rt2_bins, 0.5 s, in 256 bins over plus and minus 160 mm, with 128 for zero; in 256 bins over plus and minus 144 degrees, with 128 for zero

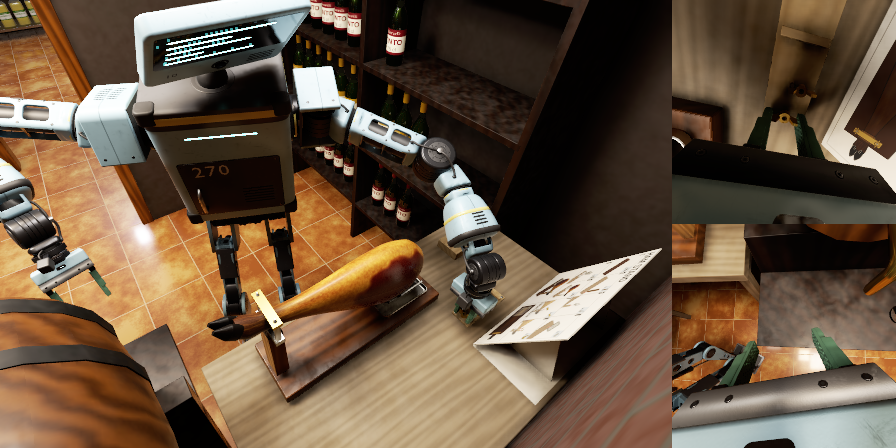R 338 -368 175, 42 32 -85, 61 -79 1, 75. L 456 592 26, -1 0 -100, 91 42 -1, 32. Base. Camera 944 121 942, -70 14 -70, 19 98 1

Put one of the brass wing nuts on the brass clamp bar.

0 128 128 128 128 128 128 81 138 76 183 128 128 127 254 128 128 128
